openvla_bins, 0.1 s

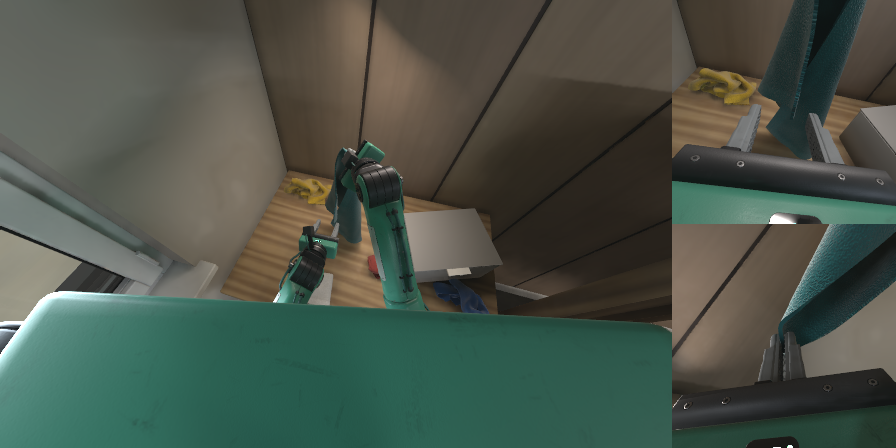R 38 -190 612, -22 -56 80, -55 75 37, 4. L -28 4 737, 23 -60 77, 97 20 -14, 52. Base. Head 3 58. Camera 1702, 0 -53 -85

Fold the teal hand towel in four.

128 128 128 128 128 128 13 128 128 128 128 128 128 121 128 128 128 128 128
